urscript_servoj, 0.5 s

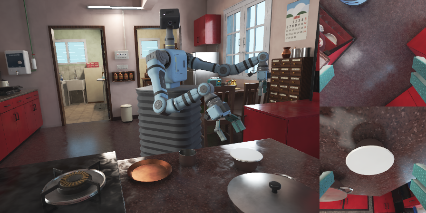R joints 20 26 100 18 -85 22, 505 -363 119, 56 -13 -82, 31 95 6, 120. L joints 68 0 46 0 -114 0, 552 212 215, 0 0 -100, 0 100 0, 120. Torso joints 376. Camera 677 -1218 421, -52 83 -20, 85 52 -4
servoj([0.3408, 0.4529, 1.7489, 0.3106, -1.4827, 0.3876]) # right
rq_move(0) # right
servoj([1.1951, -0.0005, 0.8022, -0.0008, -1.9970, 0.0010]) # left
rq_move(0) # left
set_torso([0.376])

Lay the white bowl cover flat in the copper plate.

servoj([0.4480, 0.4154, 1.5369, 0.2882, -1.3872, 0.3052]) # right
servoj([1.1980, -0.0004, 0.7943, -0.0007, -1.9927, 0.0011]) # left
